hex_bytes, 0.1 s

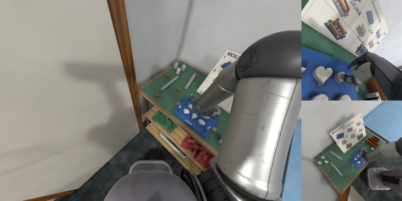R 350 530 281, 20 98 5, 96 -21 17, 15, tips 13 20 104, 13 60 106, 6 36 62, -8 34 55. Base. Head 0 54. Camera 1351, 0 81 58, 100 0 0

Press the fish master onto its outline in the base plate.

7FB812794800800800CAD800800800800800800800800800800800800800800800800800
